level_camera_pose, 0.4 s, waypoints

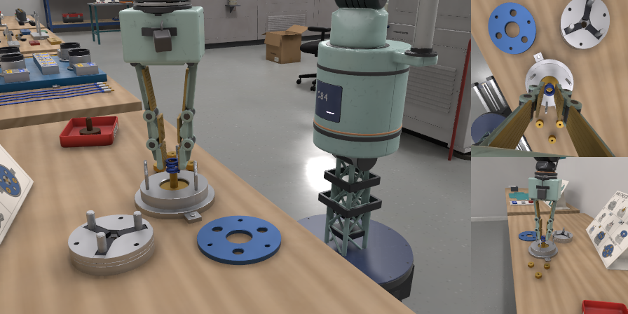R -112 291 745, 0 100 0, -100 0 4, 24. Camera 1231, 0 37 93, 100 1 0
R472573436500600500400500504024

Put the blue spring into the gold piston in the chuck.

R472575436500600500400500504018
